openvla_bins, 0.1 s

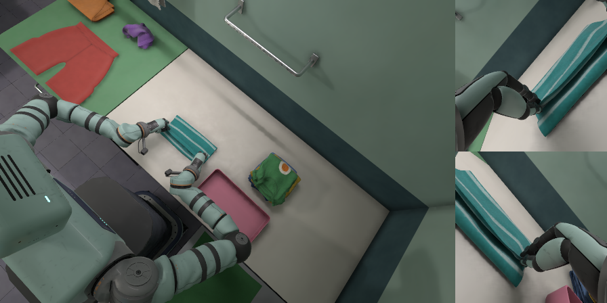R -108 30 1046, 11 -1 99, 52 -85 -7, 0, tips 13 32 105, 18 39 104, 3 37 105. L -264 -101 1072, 20 7 98, -75 65 11, 0, tips 13 -34 105, 18 -42 105, 4 -36 104. Base. Camera 1037, 10 -31 -95

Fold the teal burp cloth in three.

128 128 127 126 127 128 1 126 114 135 130 141 134 128 138 132 128 128 127 127 128 128 0 126 142 136 129 116 133 128 118 131 128 128 128
